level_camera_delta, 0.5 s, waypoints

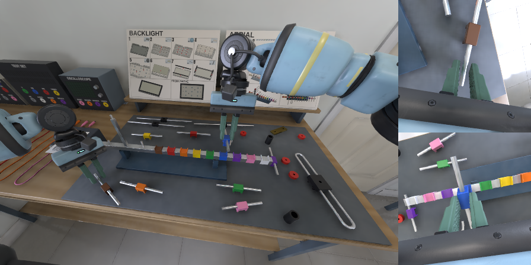R 83 268 288, -4 96 -29, -99 -1 11, 17. L -333 399 227, 19 94 -29, -61 -12 -78, 17. Base. Camera 431, 0 67 75, 100 0 0

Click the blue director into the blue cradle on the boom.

R500500500500500500484 L493460513500500500500 B500500500
